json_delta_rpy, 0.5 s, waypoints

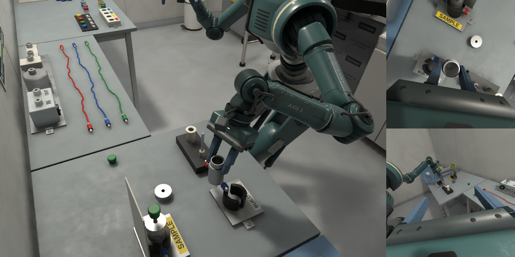R 403 -92 307, 11 98 -17, 99 -10 4, 110. L 341 556 121, 30 21 -93, 59 -81 1, 39. Base. Camera 453 1041 650, -8 -76 -65, -100 8 2

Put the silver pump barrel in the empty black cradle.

{"right": {"position": {"x": -0.2, "y": -0.4, "z": -0.1}}, "left": {"position": {"x": -52.2, "y": 32.8, "z": -3.3}, "rotation": {"roll": 0.3, "pitch": 0.4, "yaw": 0.5}, "grip": 0.27}, "base": {"forward": -0.1, "left": 0.1, "turn_left": 0.0}}
